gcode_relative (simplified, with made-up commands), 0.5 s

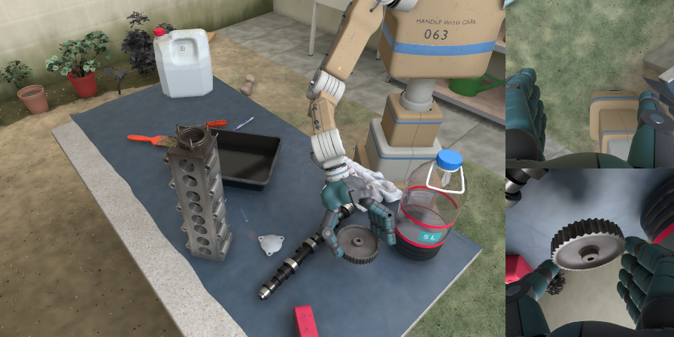R 713 -342 823, 51 34 -79, -33 92 18, 102, tips 0 -65 180, 43 63 184, 14 63 184, -14 63 184, -43 63 184. L 653 242 800, 0 0 -100, 0 -100 0, 156, tips 0 97 180, 43 -93 183, 14 -93 183, -14 -93 183, -43 -93 183. Camera 1298 -561 1613, -73 -7 -68, -5 100 -4

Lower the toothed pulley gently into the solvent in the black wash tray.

T1 G91 G1 X-80.7 Y-78.6 Z22.6 A0.0 B0.0 C-0.9 S87.6
T2 G91 G1 X-0.3 Y0.0 Z0.3
